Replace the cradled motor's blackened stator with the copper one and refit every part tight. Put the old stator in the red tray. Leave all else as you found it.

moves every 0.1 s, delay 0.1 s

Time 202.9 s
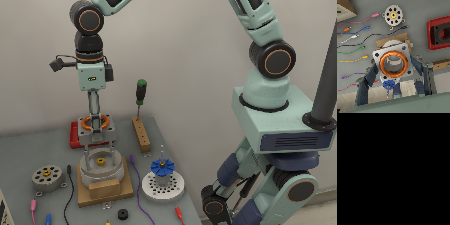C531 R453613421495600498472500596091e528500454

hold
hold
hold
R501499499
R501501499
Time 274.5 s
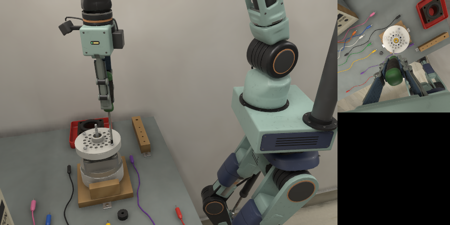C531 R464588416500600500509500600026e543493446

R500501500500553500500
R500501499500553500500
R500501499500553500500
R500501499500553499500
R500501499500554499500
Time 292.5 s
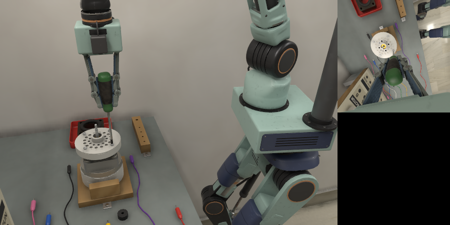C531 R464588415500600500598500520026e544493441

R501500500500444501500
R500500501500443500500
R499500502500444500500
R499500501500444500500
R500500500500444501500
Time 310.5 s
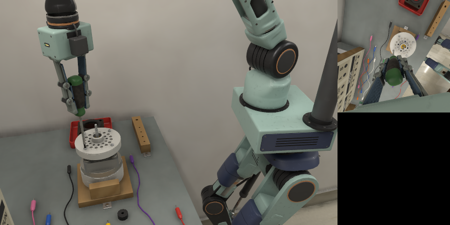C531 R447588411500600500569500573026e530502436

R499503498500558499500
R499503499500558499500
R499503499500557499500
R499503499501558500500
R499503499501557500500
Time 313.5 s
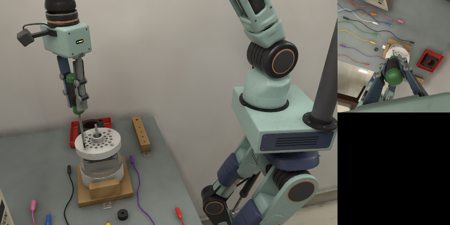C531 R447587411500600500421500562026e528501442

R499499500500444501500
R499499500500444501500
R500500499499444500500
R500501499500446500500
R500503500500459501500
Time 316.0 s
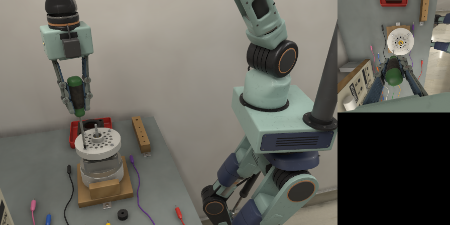C531 R447588410500600500592500539026e531502432

R499503499500557499500
R499503499500557500500
R499503499500553500500
R499503499500533500500
R500503499500512500500
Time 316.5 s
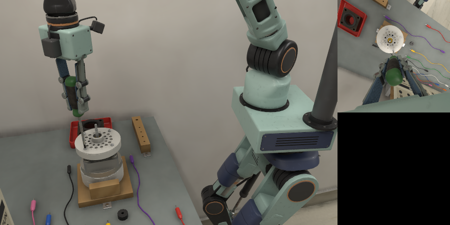C531 R447588410500600500583500445026e532504427

R500503499500503500500
hold
R500502499500500500500
R500500499500496500500
R500497499500490500500
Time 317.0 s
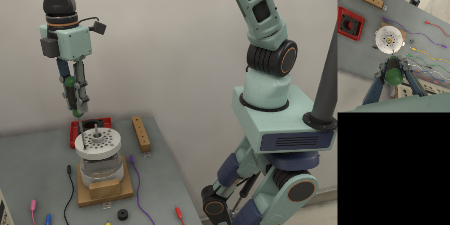C531 R447588410500600500581500442026e532504426

R500497500500472500500
R501497501499454501500
R501499501499446501500
R501499500500444501500
R500500500500443500500
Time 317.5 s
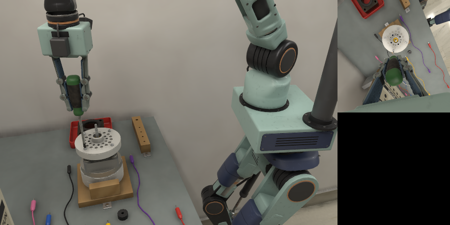C531 R447587410500600500600500509026e532502430

R500500501500444500500
R500500502500444501500
R500499501499445501500
R500499501500445500500
R499500501500444501500
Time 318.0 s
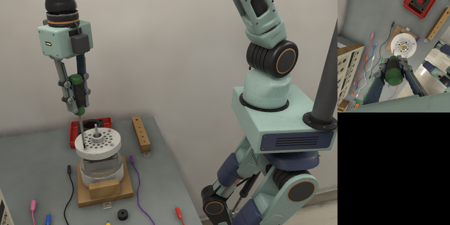C531 R447587411500600500544500590026e530501436

R500500500500443501500
R500499501500444501500
R499500501500444500500
R499500500500444500500
R499500500500443500500
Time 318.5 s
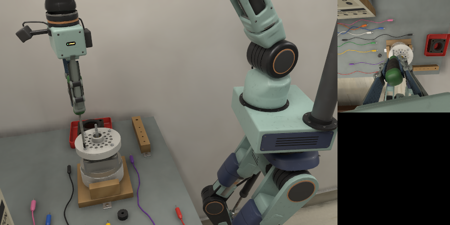C531 R447587411500600500443500582026e528501441

R500499500500444501500
R499500500499444501500
R499500500499444501500
R499500500500444501500e497501505
R500500499500445501500
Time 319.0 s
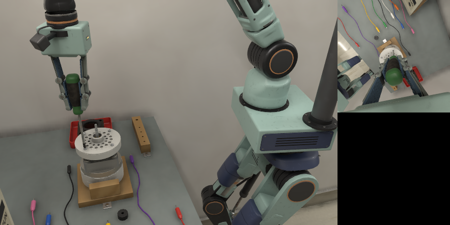C531 R446587411500600499400500491026e526502446

R500500499500445501500
R500500500500446500500
R500503500500459500500
R500505499500478500500
R500504500500510500500
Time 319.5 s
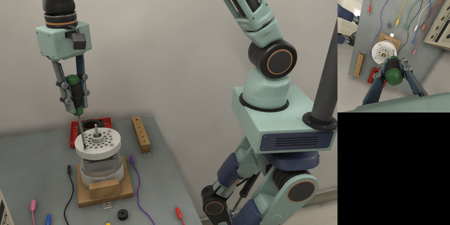C531 R446588411500600500443500418026e524502449

R500502500500540500500
R500502500500554499500
R500502500500557499500
R501502500500558499500
R501502500500558500500
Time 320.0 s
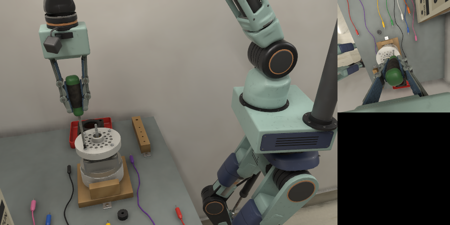C531 R446588411500600500402500480026e525502447

R501502499500557499500
R500502499500557499500
R500502499500558499500
R501502499500557500500
R501502499500558500500
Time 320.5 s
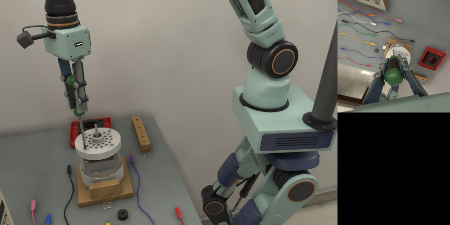C531 R447588411500600500433500575026e527502442

R500502499500558499500
R500502499500558499500
R500503499500557500500
R501503499500557500500
R500503499500558500500e505501487
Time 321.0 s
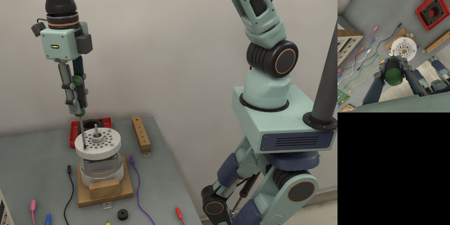C531 R447588411500600500531500595026e529502437

R499503498500558499500
R499503498500557499500
R500503499500558500500
R500503499500557500500
R499503499500558499500
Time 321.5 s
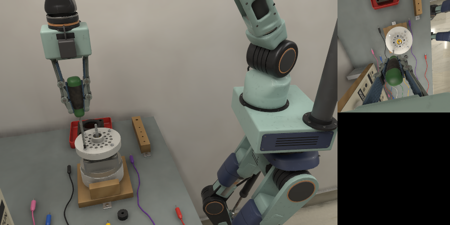C531 R447588410500600500598500520026e531502432

R499503499500553499500
R499503499500535500500
R500503499500514500500
hold
R500503499500501500500
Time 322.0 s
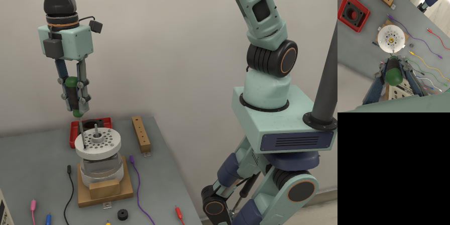C531 R447588410500600500592500460026e532504428

R500502499500500500500
R500500500500497500500
R500497500500490500500
R500497500499472500500
R501498500499454501500
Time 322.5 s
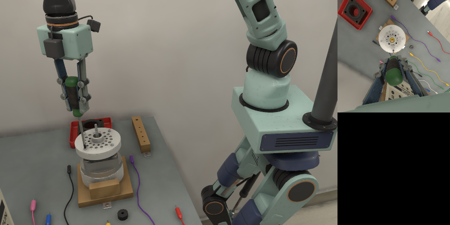C531 R447588410500600500596500471026e532503428

R500499501500445501500
R501499501500445501500
R500499501500445500500
R500500501500444500500
R500500501500443501500
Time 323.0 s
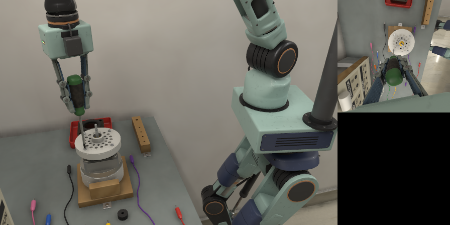C531 R447587410500600500576500565026e531502434

R500500501499444501500
R500499501500445501500
R499500501500443500500
R500500500500444500500
R499500501500444501500
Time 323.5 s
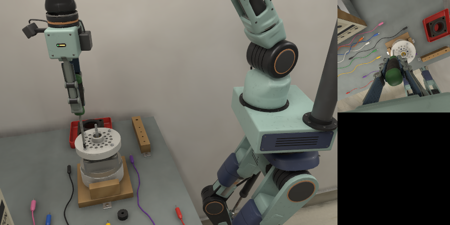C531 R447588411500600500480500598026e529501439

R499499500500444501500
R500499500500444500500e497500505
R499500500500444500500
R499500500499444501500
R499500500499445501500
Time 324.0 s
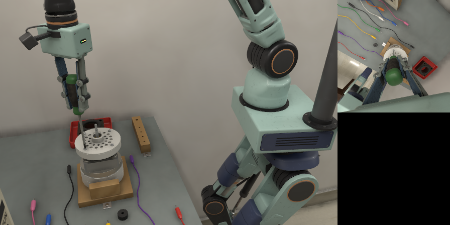C531 R447588411500600500405500532026e527501443

R500499500500445501500
R500500499500444501500
R500500499500444500500
R500500499500444500500
R500500499500446501500
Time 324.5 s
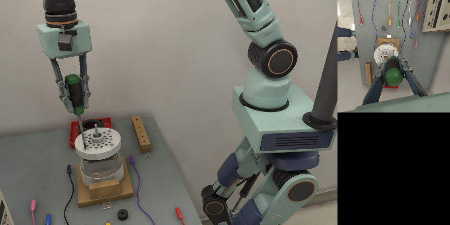C531 R446588411500600500425500434026e525502448

R500503500500459501500
R500505500499478500500
R500504500499511500500
R500502500500540499500
R500502500501554499500
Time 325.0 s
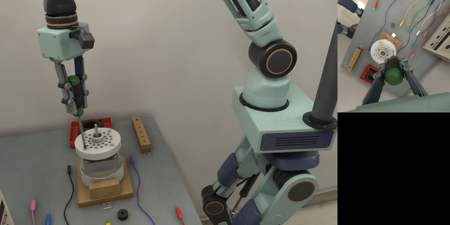C531 R446589411500600499456499410026e524502450

R500502500501557499500
R501502500500557499500
R501502500500557499500
R501502500500557499500
R501502500500557499500
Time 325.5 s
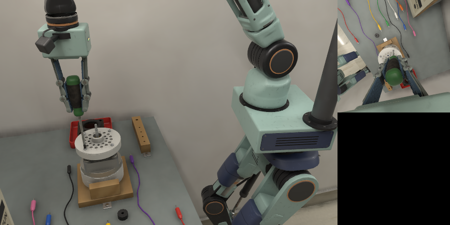C531 R447589411500600500401500490026e526502446

R501502500500558499500
R501502499500558499500
R501502499500558499500
R501502499500558499500
R500502499500558499500e505501487
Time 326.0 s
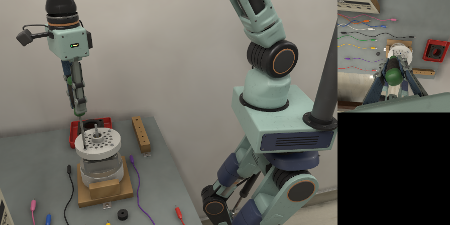C531 R447589411500600500451500587026e528501441

R500502498500556499500
R500502498500557500500
R501503498500557500500
R500503499500558500500
R499503498500557499500
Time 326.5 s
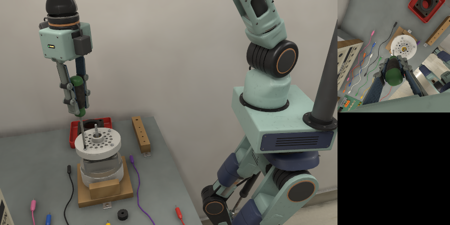C531 R447589411500600500550500587026e530502436

R499503498500558499500
R500503498500558499500
R500503499500558500500
R499503499500553500500
R499503499500534500500
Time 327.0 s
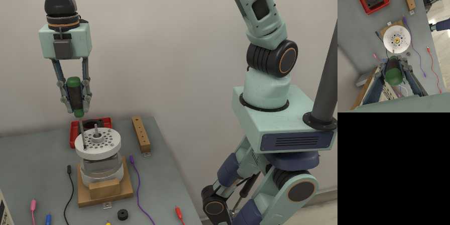C531 R447588410500600500600500501026e531503430

R499503499500513500500
R500503499500503500500
hold
R500502499500500500500
R500500500500497500500
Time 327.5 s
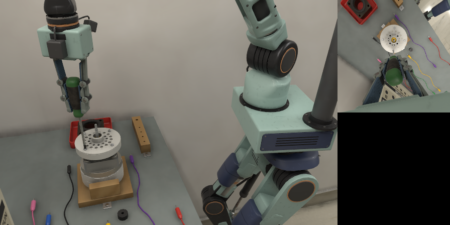C531 R447588410500600500598500481026e532503429

R500497500500490500500
R500497500499472500500
R501497501499454501500
R500499501500446501500
R500499501500444501500
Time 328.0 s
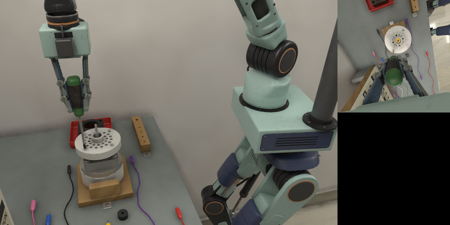C531 R447588410500600499595500530026e532502431

R500500500500444500500
R500500501500444500500
R500500501500445501500
R500499501499443501500
R500499501500444501500
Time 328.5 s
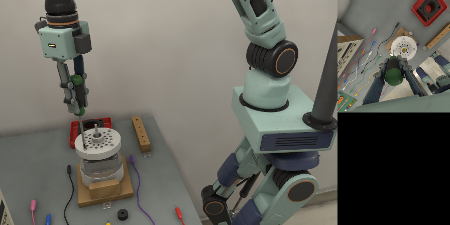C531 R447588411500600500521500598026e530501437

R499500501500445501500
R499500500500445500500
R499500500500443500500e497501505
R499500500500443501500
R500499500500443501500
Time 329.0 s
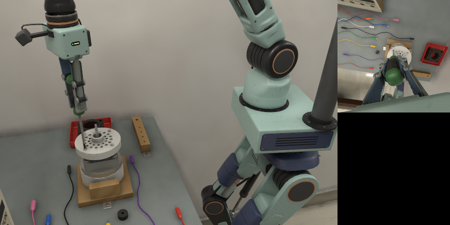C531 R447588411500600500434500575026e528501441

R500499500500444501500
R499500500500445500500
R499500499500443500500
R499500499499444501500
R500500500499443501500
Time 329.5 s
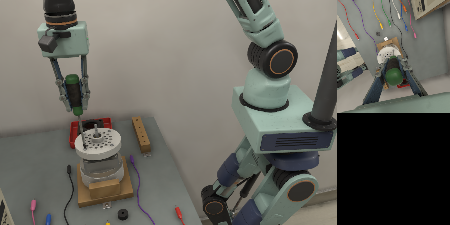C531 R446588411500600500405500469026e526502445

R500499500500445501500
R500500499500445501500
R500501499500446500500
R501503500500458500500
R500504500500477500500
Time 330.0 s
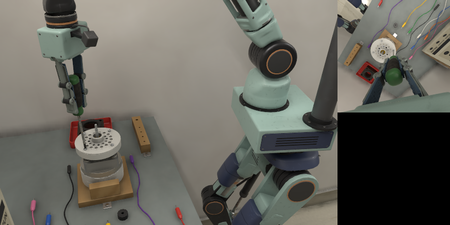C531 R446588410500600500475500403026e523503450

R500503500500510500500
R500502501500539499500
R500502500500553499500
R500502500501556499500
R500502500501556499500
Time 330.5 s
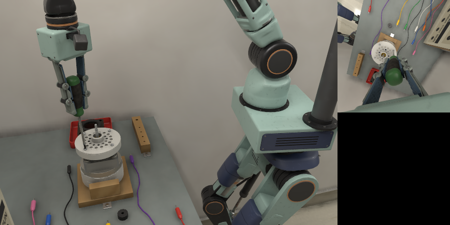C531 R446589411500600499435500424026e524502449

R500502500500556499500
R501502500500557500500
R501502500500556500500
R500502500500556499500
R500502500500556499500
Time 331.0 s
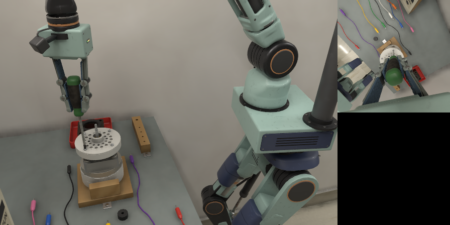C531 R447589411500600500401500517026e526501445

R501502499500557499500
R501502499501555500500
R501502499500556499500e505500487
R500502499500557499500
R500502499500556499500
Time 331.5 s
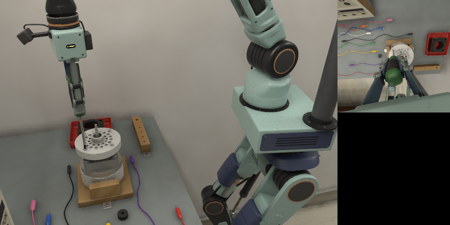C531 R447589411500600500464501593026e528501440

R501502498500556500500
R501502499500557500500
R500502498500558499500
R499502498500557499500
R500502498500554499500
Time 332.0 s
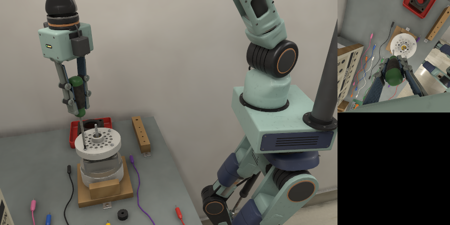C531 R447589411500600500561500580026e530502435

R500502499500535500500
R500502499500514500500
hold
hold
R500497500499493500500
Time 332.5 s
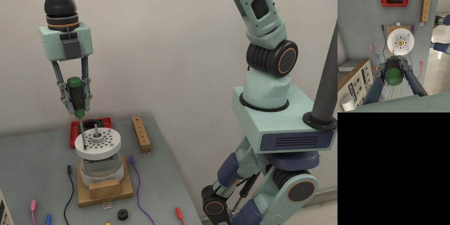C531 R447589410500600500587500550026e531502432

R500491501499481500500
R499485506500464501500
R497485512500451501500
R496490514500444501500
R495496514500443500500
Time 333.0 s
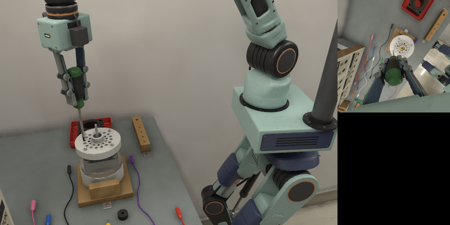C531 R446583414500600500544500590026e531501436

R496498514500444500500
R496498514500444501500
R496498514500443501500
R495498513500443501500
R495499512500444500500
